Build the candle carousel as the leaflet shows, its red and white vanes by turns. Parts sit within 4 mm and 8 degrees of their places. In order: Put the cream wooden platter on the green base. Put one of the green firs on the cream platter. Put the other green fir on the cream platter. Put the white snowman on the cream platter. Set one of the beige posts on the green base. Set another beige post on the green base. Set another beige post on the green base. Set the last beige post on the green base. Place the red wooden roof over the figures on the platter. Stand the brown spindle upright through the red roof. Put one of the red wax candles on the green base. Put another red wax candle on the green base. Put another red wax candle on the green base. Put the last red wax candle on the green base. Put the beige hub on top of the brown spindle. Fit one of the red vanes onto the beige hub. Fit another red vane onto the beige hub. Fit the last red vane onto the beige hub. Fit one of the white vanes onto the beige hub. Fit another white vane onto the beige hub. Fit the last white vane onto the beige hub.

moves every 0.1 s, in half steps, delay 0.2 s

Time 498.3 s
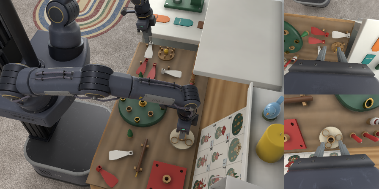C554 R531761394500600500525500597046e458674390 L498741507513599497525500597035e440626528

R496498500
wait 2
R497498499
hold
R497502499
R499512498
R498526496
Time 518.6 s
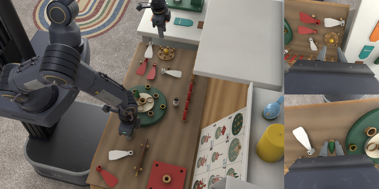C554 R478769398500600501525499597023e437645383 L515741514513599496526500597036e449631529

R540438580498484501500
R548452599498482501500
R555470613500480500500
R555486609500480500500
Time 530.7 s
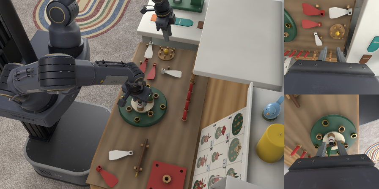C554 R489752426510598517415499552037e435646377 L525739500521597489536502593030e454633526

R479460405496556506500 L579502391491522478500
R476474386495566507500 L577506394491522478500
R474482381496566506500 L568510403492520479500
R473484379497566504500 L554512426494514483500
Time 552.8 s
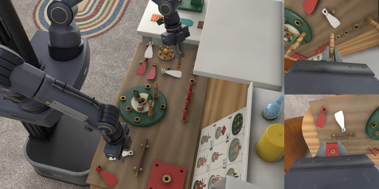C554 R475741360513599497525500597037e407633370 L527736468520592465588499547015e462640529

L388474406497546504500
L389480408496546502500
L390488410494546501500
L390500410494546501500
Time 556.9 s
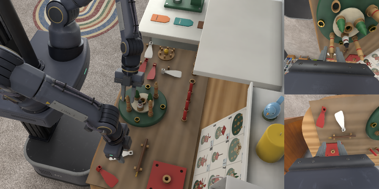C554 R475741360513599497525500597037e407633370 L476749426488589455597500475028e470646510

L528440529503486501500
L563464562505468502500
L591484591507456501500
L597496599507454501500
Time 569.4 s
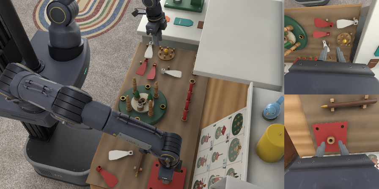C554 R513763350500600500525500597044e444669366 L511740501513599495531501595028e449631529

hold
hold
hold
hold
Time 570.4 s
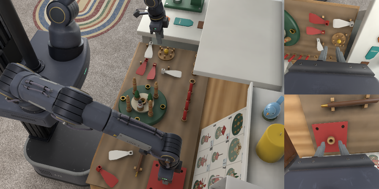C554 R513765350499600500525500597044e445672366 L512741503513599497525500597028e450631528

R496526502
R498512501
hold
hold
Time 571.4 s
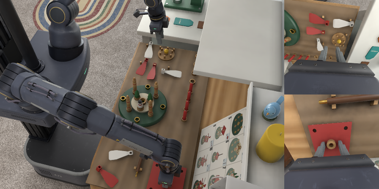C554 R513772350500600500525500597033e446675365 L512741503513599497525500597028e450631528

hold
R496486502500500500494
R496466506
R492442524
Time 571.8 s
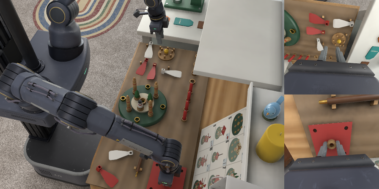C554 R513772350500600500525500597029e446675365 L512741503513599497525500597028e450631528

R486422552
R478414581
R472414604e470418533
R466422615
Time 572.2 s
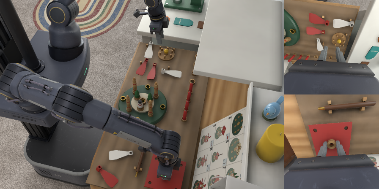C554 R511760357500600500525500597029e442662369 L512741503513599497525500597028e450631528

R465430618
R467436622
R466442624
R465446627
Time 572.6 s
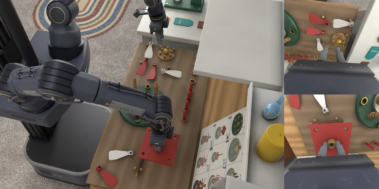C554 R505745380500600500525500597029e436647378 L512741503513599497525500597028e450631528

R464452628
R463458631
R464466632
R465482625
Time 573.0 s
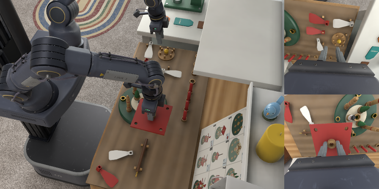C554 R498735406500600500525500597029e432638388 L512741503513599497525500597028e450631528

R466502615
R473520590
R484532553e520512521
R492528520e518512504
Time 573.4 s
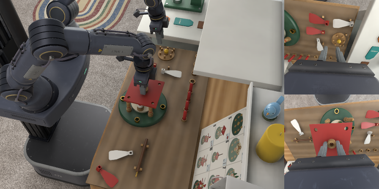C554 R492733431500600500525500597029e432636399 L512741503513599497525500597028e450631528

R497516504
hold
R499498498
hold
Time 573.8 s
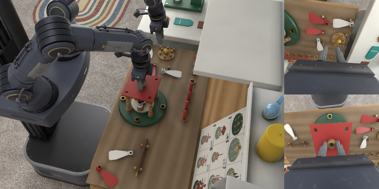C554 R491738435500600500525500597029e435637399 L512741503513599497525500597028e450631528

L497498499
hold
R498498496
hold
hold
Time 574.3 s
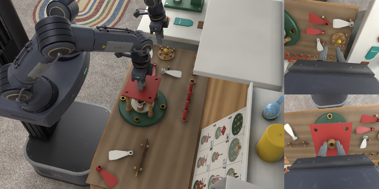C554 R491737435500600500525500597029e435637399 L512741503513599497525500597028e450631528

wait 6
R497502499500496500500
R498506496500494500500
R498508496
R497506499
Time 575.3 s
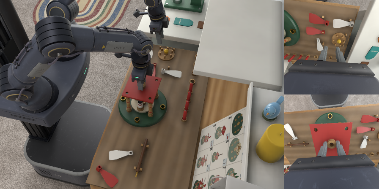C554 R491738435500600500523500597029e435637399 L512741503513599497525500597028e450631528

R497506499
R497510499
R497512499
R498512501
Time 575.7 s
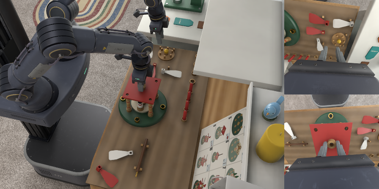C554 R491739435500600500522500597029e435638399 L512741503513599497525500597028e450631528

R498510501
R497508499
R497504499
hold
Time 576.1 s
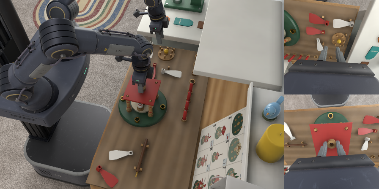C554 R491742435499600500522500597029e437639400 L512741503513599497525500597028e450631528

hold
R499500498499498498513
hold
hold
hold
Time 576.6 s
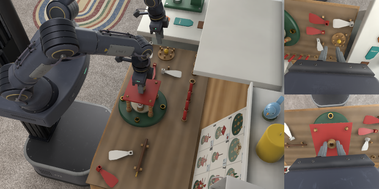C554 R491743435500600500522500598029e437639400 L512741503513599497525500597028e450631528

hold
hold
R497488499
R497468499
R496462479505488497500
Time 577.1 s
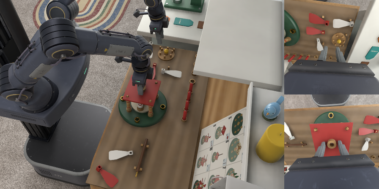C554 R491743435500600500522500598042e437639400 L512741503513599497525500597028e450631528

R494476443512464496500
R491496406515444495500
R489508389516434492500
R489516385516434487500
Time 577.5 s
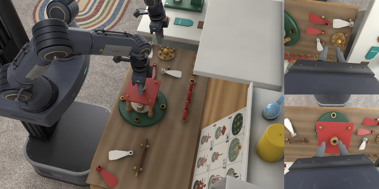C554 R490737427502600505506495600042e431637389 L512741503513599497525500597028e450631528

R489520380515434486500
R489522380515436486500
R490524377514436484500
R490530377512436480500
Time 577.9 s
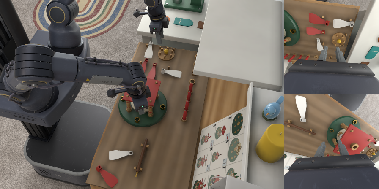C554 R488741404505598517460486591042e422641369 L512741503513599497525500597028e450631528

R489534380513438478500e460560412
R490536382512440476500e462568416
R490542382512440474500e465578421
R491548393510444475500
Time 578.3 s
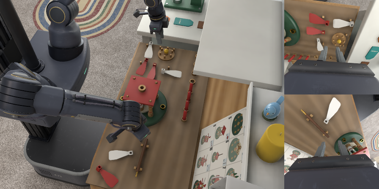C554 R486747379508595530424487564042e414652352 L512741503513599497525500597028e450631528

R489556407508450476500
R494552434504464482500
R495546462502480490500
R499530485
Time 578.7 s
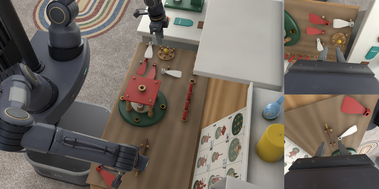C554 R484757358511591540405498531042e409668340 L512741503513599497525500597028e449631528

hold
hold
hold
hold
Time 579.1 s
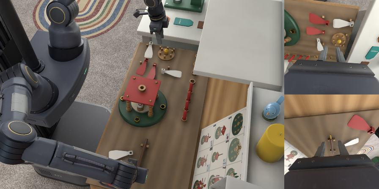C554 R484763355511591541403500526042e410671339 L512741503513599497525500597028e450631528

hold
hold
R499498503
hold
R499498503
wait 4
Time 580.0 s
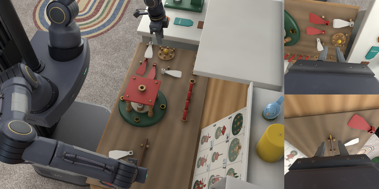C554 R484763355511591541403500526042e410671339 L512741503513599497525500597028e450631528

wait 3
R500502500500500500479
R500504500
R500504500
R500504500
R500508500
R501514502
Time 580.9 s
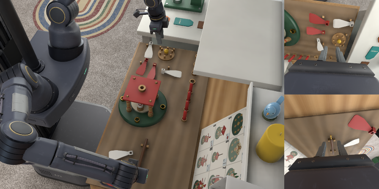C554 R485764355511591541403500526023e410672339 L512741503513599497525500597028e450631528

R501524502
R498534501
R498536501
R498526501
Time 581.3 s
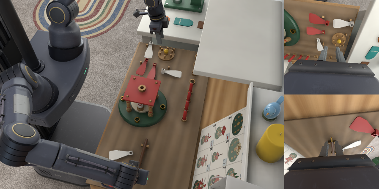C554 R485769355511591541403500526021e412675338 L512741503513599497525500597028e450631528

R498514501
hold
hold
hold
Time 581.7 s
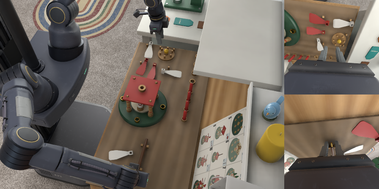C554 R485773355511591541403500526021e412677338 L512741503513599497525500597028e450631528

R498498501500502500479
hold
hold
hold
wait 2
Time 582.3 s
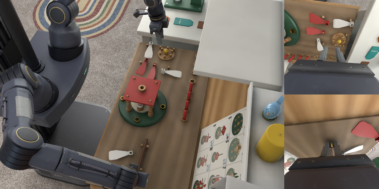C554 R485773355511591541404500527006e412677338 L512741503513599497525500597028e450631528

R501486502
R501466502
R499434507496498497500
R499406516492496493500
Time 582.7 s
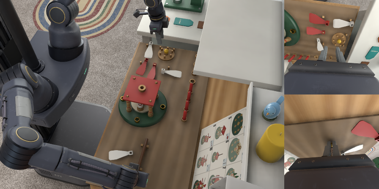C554 R485770355511591541404500527006e412675338 L512741503513599497525500597028e450631528

R501386533483492488500
R502380548471488483500
R502384562463486480500
R503390572458484479500e470394573
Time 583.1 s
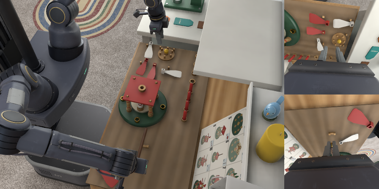C554 R485749360517594530403510521006e406657345 L512741503513599497525500597028e450631528

R505396580454482480500
R505402585453482481500
R506408589451482482500
R506412591447482484500
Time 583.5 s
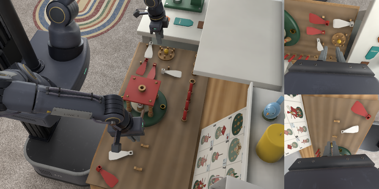C554 R487728376528596502404528503006e401637362 L512741503513599497525500597028e450631528

R506414596445482488500
R506416600443482489500
R507424602440482492500
R507428608437484496500
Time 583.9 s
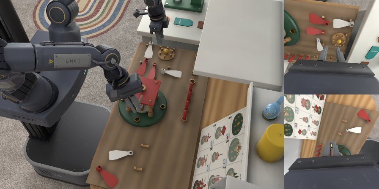C554 R488710395539587471408534479006e403628376 L512741503513599497525500597028e450631528

R508436610434486497500e608514585
R508444614431488501500
R507460611430490504500
R504482601434494506500e575528653
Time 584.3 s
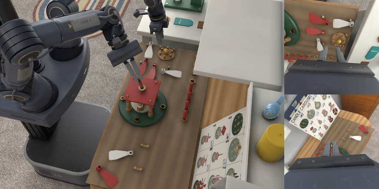C554 R490697418545566439412520457006e423630393 L512741503513599497525500597028e450631528

R502504580447496506500e542522642
R501522547472498503500e514512598
R499524516e500504545
R498516501
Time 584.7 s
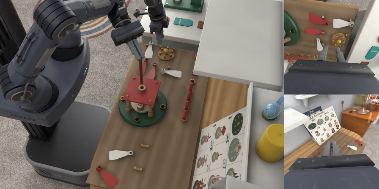C554 R491697434545542421413500450006e433635419 L512741504513599497525500597028e450631528

R497504499
hold
hold
hold
hold
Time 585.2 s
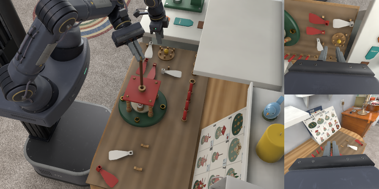C554 R491699434545543422413500450006e432635421 L512741503513599497525500597028e450631528

R496500496
hold
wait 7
R498504496
R498510496499500498500
